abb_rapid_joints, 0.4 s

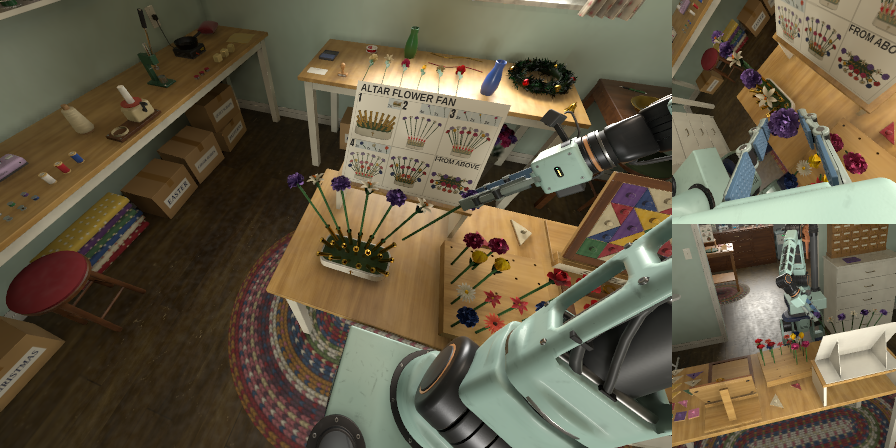R joints 24 15 -1 111 34 73 -99, 425 -23 369, 3 58 -82, 85 -44 -28, 50. Torso joints 442. Base. Camera -12 158 787, 54 18 -82, 32 -95 0
MoveAbsJ [24.4,14.9,-1.3,111.2,34.3,72.6,-99.5], vmax, fine, tool0;
g_MoveTo 50.1;
Set_torso [442.4];
Set_base [0.0,0.0,0.0];

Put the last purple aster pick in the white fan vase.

MoveAbsJ [23.9,15.3,-0.8,112.9,35.0,70.7,-100.2], vmax, fine, tool0;
g_MoveTo 43.4;
Set_base [-0.1,0.0,0.0];
